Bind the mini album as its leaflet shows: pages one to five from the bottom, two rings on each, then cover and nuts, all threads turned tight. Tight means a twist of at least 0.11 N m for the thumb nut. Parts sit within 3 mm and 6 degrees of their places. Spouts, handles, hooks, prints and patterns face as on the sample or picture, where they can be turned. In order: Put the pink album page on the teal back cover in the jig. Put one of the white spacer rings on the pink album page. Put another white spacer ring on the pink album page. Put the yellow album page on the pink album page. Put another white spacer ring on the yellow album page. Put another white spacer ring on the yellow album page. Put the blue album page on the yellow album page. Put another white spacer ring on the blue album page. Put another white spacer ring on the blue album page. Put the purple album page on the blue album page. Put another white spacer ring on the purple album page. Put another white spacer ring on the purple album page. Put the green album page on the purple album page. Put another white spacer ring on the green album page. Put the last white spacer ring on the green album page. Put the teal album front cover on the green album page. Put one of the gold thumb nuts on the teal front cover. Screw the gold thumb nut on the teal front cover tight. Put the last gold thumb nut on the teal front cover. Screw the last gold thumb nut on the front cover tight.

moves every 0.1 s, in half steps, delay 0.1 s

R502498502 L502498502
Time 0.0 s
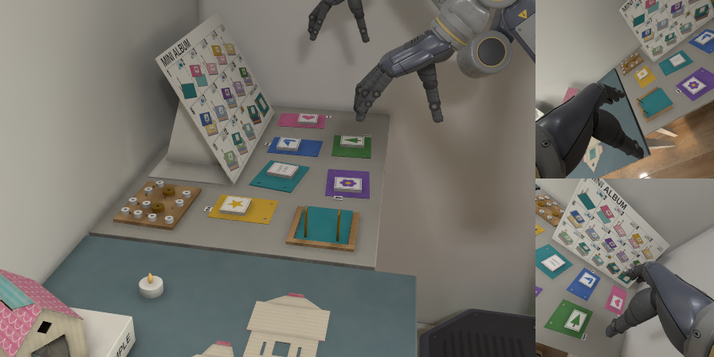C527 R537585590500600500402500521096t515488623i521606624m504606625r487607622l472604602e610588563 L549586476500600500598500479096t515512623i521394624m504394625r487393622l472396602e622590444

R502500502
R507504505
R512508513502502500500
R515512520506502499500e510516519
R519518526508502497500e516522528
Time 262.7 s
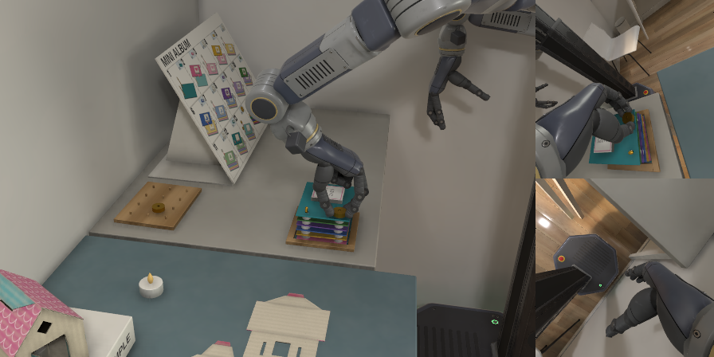C527 R612629588563576482424564508096t515488623i521606624m504606625r487607622l472604602e674587584 L527631477503600500401503510016t517468624i524438625m506438625r489457556l478458551e542533444

L501500506500600502500e474500531
L500498504500584502500t497489497i499508498m500505498
L502496504500562500500t497494498i499505499m500503499
L500496504500534500500t499498500i500502500m500501500
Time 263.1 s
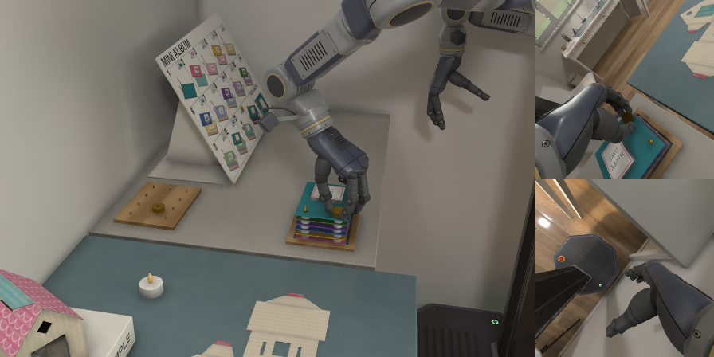C527 R612629588562576482424564508096t515488623i521606624m504606625r487607622l472604602e674587584 L527631477502600499426502567016t517469624i524438626m506438625r489457556l478458551e538531450

Lt500501500i500499500m500499500
Lt500502500i500498500m500498500
L502500500t500503499i500497499m500497499
Lt500504500i499497500m500496500
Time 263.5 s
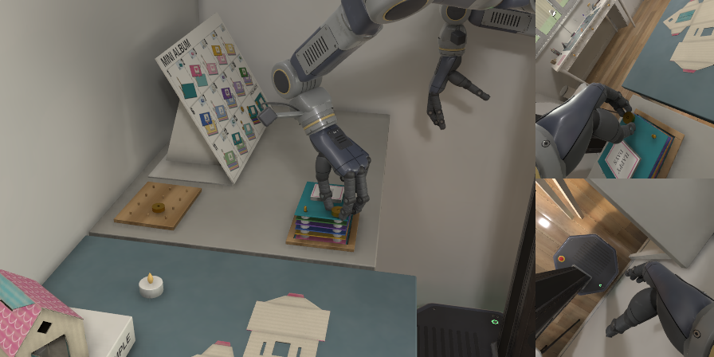C527 R612629588562576482424564508096t515488623i521606624m504606625r487607622l472604602e674587584 L527631477502600499429502571022t517471624i524435626m506435625r489457556l478458551e537531451

Lt499504500i499495499m500495500r500502504l501502503
Lt498503501i499497500l500501503
Lm500498500r500502507l500501504
Lr500500504l500501502
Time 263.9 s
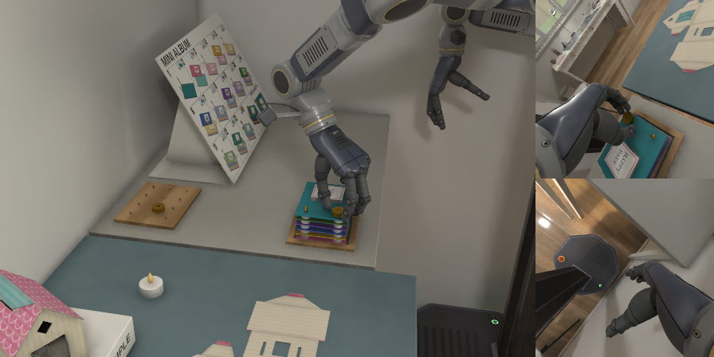C527 R612629588562576482424564509096t515488623i521606624m504606625r487607622l472604602e674587584 L527631477502600499429502571030t516475624i523431625m506430625r490459560l478459554e537531451

L502498502500496500500r500500503l501502504
L502496502500476500500r500500502
L502496500500452500500r500500502l501501504
L502498498500428500500r500500502l501500502e522522469
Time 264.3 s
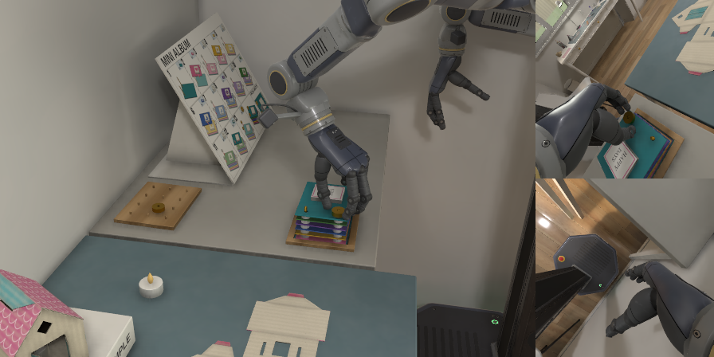C527 R612629588562576482424564508096t515488623i521606624m504606625r487607622l472604602e674587584 L527630477502600499417502556030t515476625i523431625m506430625r490459564l478461558e539532449

L502498498500410500500r500500502
L502498498500402500500
L502500500500400500500r500501501
L502498500500400500500
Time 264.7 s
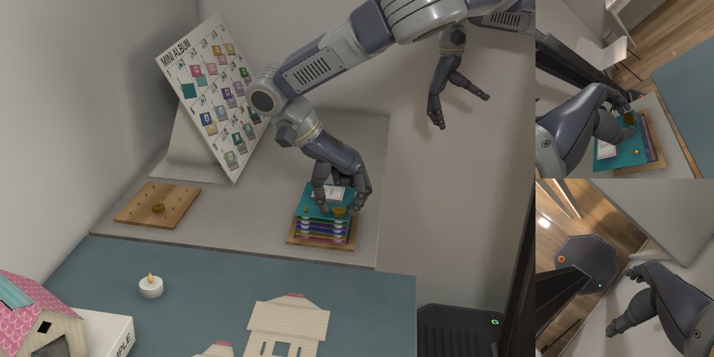C527 R612629588562576482424564509096t515488623i521606624m504606625r487607622l472604602e675586584 L527630477502600500401502487030t515476625i523431625m506430625r490459566l479461559e547536439

L502498500500402500500
L502498500500402502500
L504498500500400502500
L504498500500400500500
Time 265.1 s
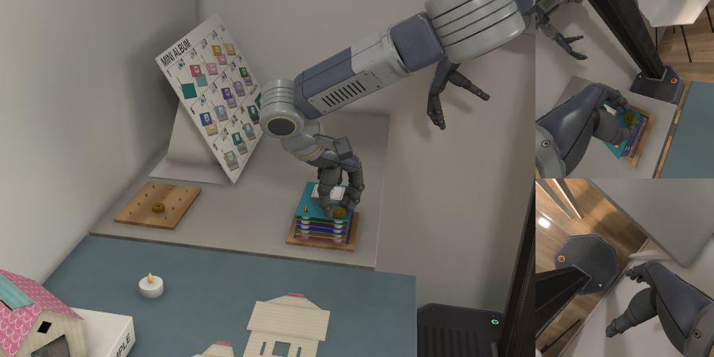C527 R612629588562576482424564509096t515488623i521606624m504606625r487607622l472604602e675586584 L527630477501600502437502422030t515476625i523431625m506430625r490460566l479461559e563538428

L504498501500404500500
L504498501500420500500
L502498502500442500500
L502498502500468500500
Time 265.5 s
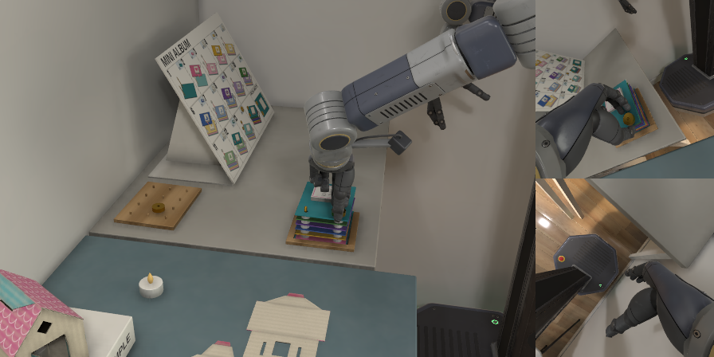C527 R612629588562576482424564509096t515488623i521606624m504606625r487607622l472604602e675586584 L527630477500600502493502400030t515476625i523431625m506430625r490460566l479461559e578536422

hold
hold
hold
L500502500
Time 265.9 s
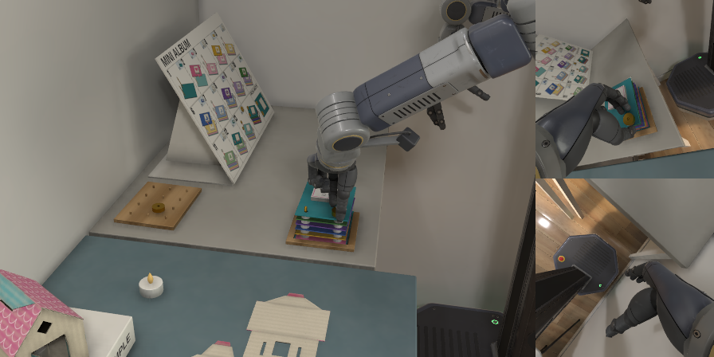C527 R612629588562576482424564509096t515488623i521606624m504606625r487607622l472604602e675586584 L527630477500600502497502400030t515476625i523431625m506430625r490460566l479461559e579536422

L500506500t500495500i500504500m500503501
Lt500494500i500505500m500510501
Lt500494500i500505500
L502498502t500495500i500506500m500506500
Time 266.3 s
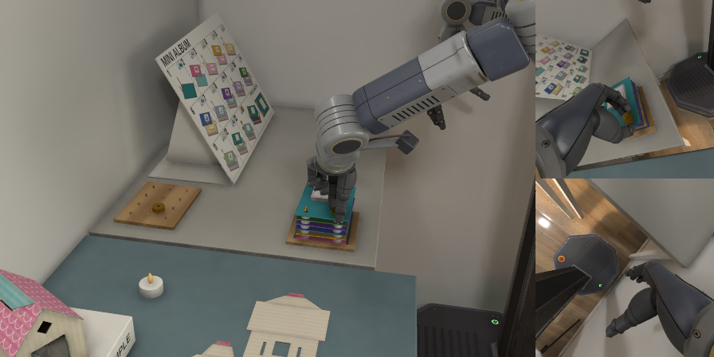C527 R612629588562576482424564509096t515488623i521606624m504606625r487607622l472604602e675586584 L527631477500600502497502400021t515471625i523435626m506437626r490460566l479461559e579537422

Lt500499500i500503500m500502499
Lt501485495i499506498m500508496r500500499l500500499
L502500500500504500500t502474490i498511496m499514494r500500497l500500498
L502500500500522500500t503471488i498512495m499515493l501500497
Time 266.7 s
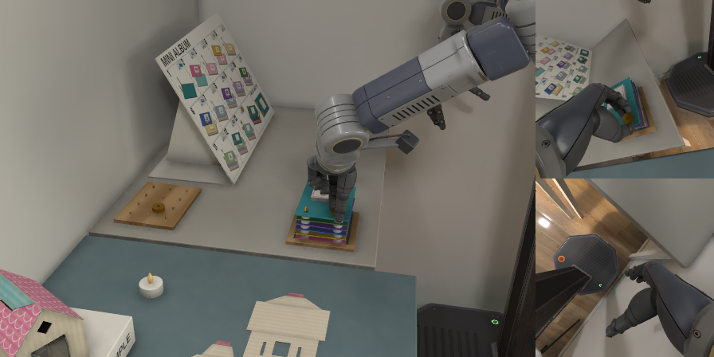C527 R612629588562576482424564509096t515488623i521606624m504606625r487607622l472604602e675586584 L527631476500600502496502400017t516469624i523438625m506437626r490460565l479461558e579537422

L500502502500544500500t501480493i499508497m499512495r500500497
L498502502498566500500t500482494r500500497l501499497
L500502504498584500500t498478492i499511497m500512495
L500500504500592500500t497475490i499513495m500513494r500500497l500500498
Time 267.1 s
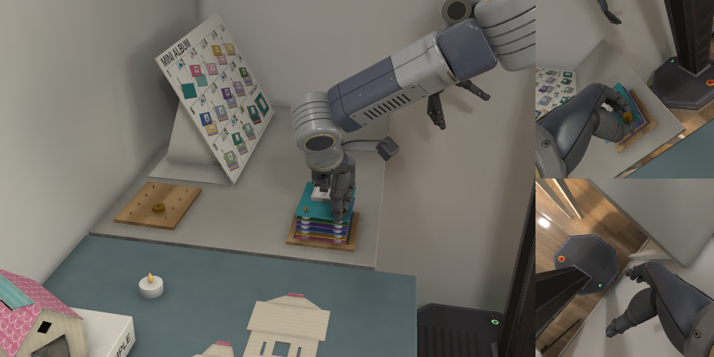C527 R612629588562576482424564509096t515488623i521606624m504606625r487607622l472604602e675586584 L527631477501600502451502413016t519468624i523436625m505440625r490460561l479460555e566538426

L502500502500594500500t497472488i498515495m500513494r500499497l500500498
L502502500500596500500t499473489i498516494m500510495l500500498
L502500500498596500500t496475490i498515495m501508496r500499497l500499498
L504500501498594500500t493475490i498516495
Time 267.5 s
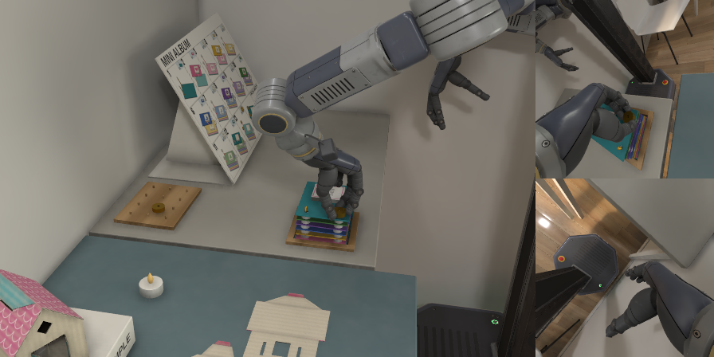C527 R612629588562576482424564508096t515488623i521606624m504606625r487607622l472604602e675586584 L527631477502600501406502465013t525467624i524436625m505444624r490459558l479460553e550538436

L504502501500594500500t493476490i498513496m501507496r500499498l500499499
L502502500500596500500t490476491i498514496m500507497l500499499
L500500500500592500500t486478492i499513496r500499499l500499499
L502498500500576500500t487481494m500505498r500499499
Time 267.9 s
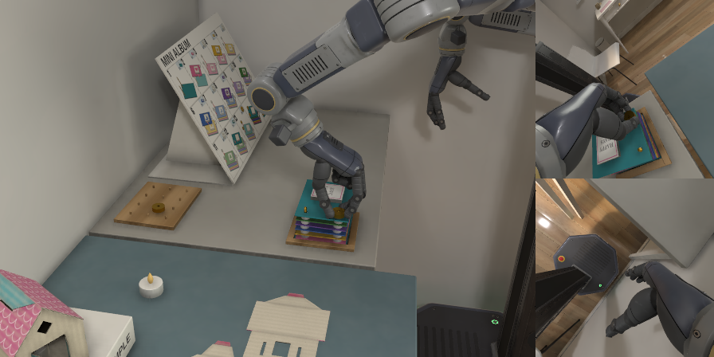C527 R612629588562576482424564508096t515488623i521606624m504606625r487607622l472604602e675586584 L527631477502600499406503534008t530464623i523435625m505447623r490458556l478459551e540534446

L500498500500558502500t491487496i499510497m500503498
L500498500500532502500t497496499i499504499m500501499
L500498500t500502500i499500500m500499500r500501501
Lt500503500i499499500m500498500
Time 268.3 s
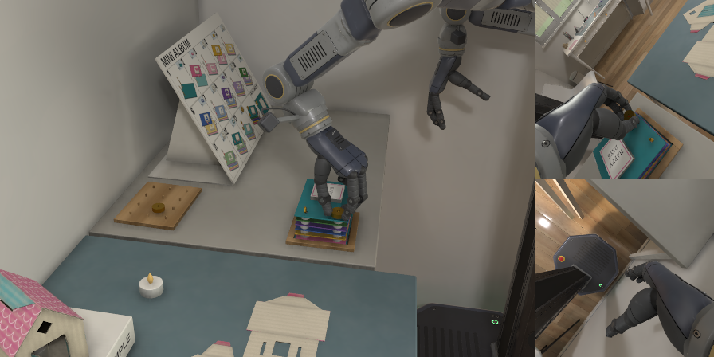C527 R612629588562576482424564508096t515488623i521606624m504606625r487607622l472604602e675586584 L527631477502600499419502558010t530464623i524433626m505446623r490458556l478459551e538532449

Lt499504500i499498499m500496500
Lt499505500i499497499m500495500
Lt493510501i500495499m501486501r500501502l500501501
L502498500500500500500t490512502i501495500m501484502r500501506l501502505
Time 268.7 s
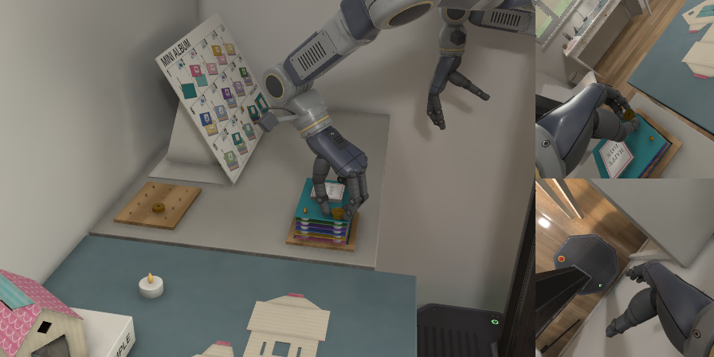C527 R612629588562576482424564508096t515488623i521606624m504606625r487607622l472604602e675586584 L527631477502600499419502558020t529469623i523429625m505440623r490459557l478459551e538532449

Lt488511502i501497500m502484502l500501504
Lt490504500i501502500m501493501l500501503
L502498502500496500500t494499500i500504500m501501501r500500502l500499503
L502498502500484500500t497497500m500504500r500500502
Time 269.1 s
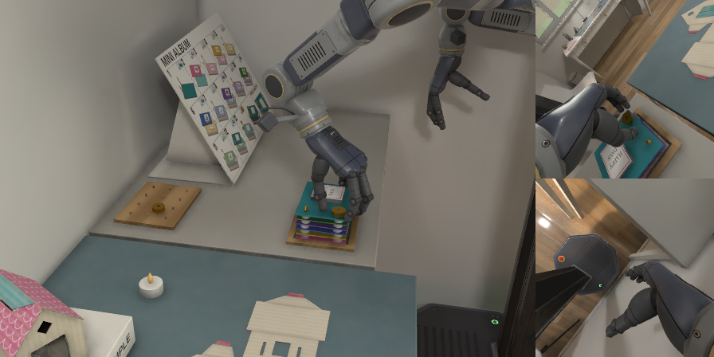C527 R612629588562576482424564509096t515488623i521606624m504606625r487607622l472604602e675586584 L527631477502600499418502557036t516478624i524428625m506426625r490460563l478460556e538532449

L502496500500468500500m500504500l500500503
L502496500500462500500r500500502
L502496500500464500500r500500502
L502498502500478500500l501501501
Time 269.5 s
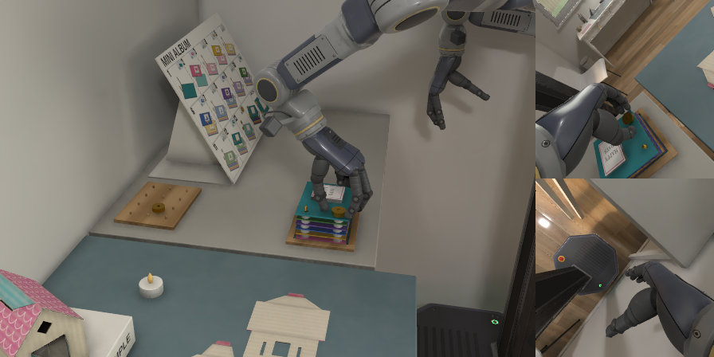C527 R612629588562576482424564509096t515488623i521606624m504606625r487607622l472604602e675586584 L527630477502600499406502535031t515476624i524430625m507430625r490460565l478460559e540533446

hold
hold
L502498502500500502500
hold
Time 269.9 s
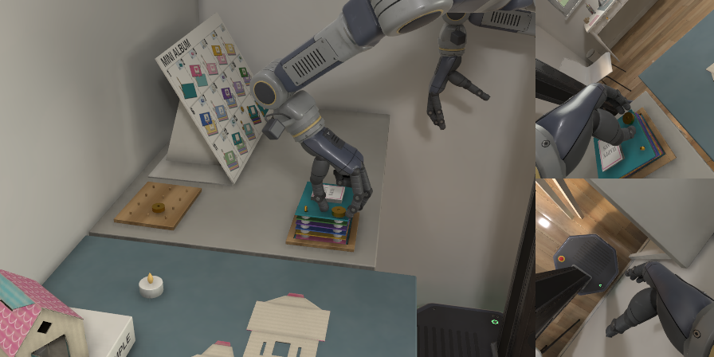C527 R612629588562576482424564508096t515488623i521606624m504606625r487607622l472604602e675586584 L527630477502600499405502532031t515476625i524430625m507430625r490460566l479461559e541534446

hold
L502502500
L504504501t500496500i500503500m500504500
Lt500495500i500504500
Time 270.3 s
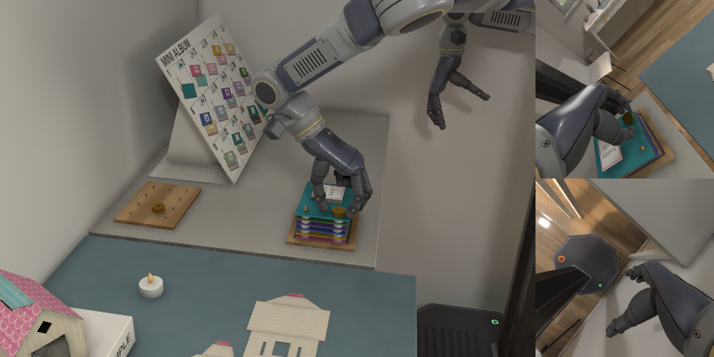C527 R612629588562576482424564509096t515488623i521606624m504606625r487607622l472604602e675586584 L527631477502600499405502532030t515475625i524431625m506431625r490460566l479461559e541534446

Lt500495500i500504500m500505500
Lt500495500i500504500m500505500
Lt500496500i500504500m500505500
Lt499500500i500504500
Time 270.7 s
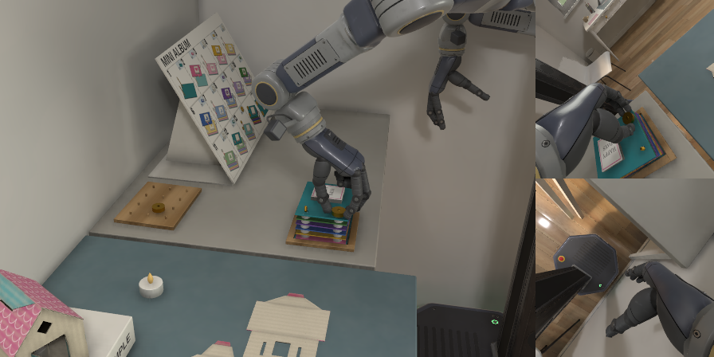C527 R612629588562576482424564509096t515488623i521606624m504606625r487607622l472604602e675586584 L527631477502600499405502532020t515471625i524436625m507437626r490460566l479461559e541534446

Lt501490497i499503499m500504498r500500499
Lt502480493i499507497m499508496r500500497l500500498
L500500500500502500500t503475491i498509497m499510495l501500497
L502500502500518500500i499510497m499511495r500500497e497504504
L502498502500536500500t502479492i499509497r500500497l501499497
